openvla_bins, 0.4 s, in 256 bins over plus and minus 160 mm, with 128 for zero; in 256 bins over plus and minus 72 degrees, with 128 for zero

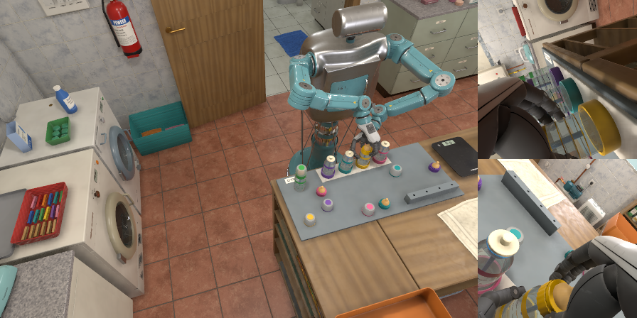R 594 -49 1369, 10 64 77, 39 68 -62, 37, tips 5 23 123, 21 72 125, 5 77 125. L 594 -16 1417, 9 97 -21, 99 -10 -3, 43, tips 12 -17 124, 23 -75 125, 4 -76 125. Base. Camera 2063, -9 -64 -76

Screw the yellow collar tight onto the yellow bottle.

128 128 128 129 133 134 57 130 128 128 128 128 128 128 128 128 128 128 128 128 128 128 75 129 128 127 128 128 128 128 128 128 128 128 128
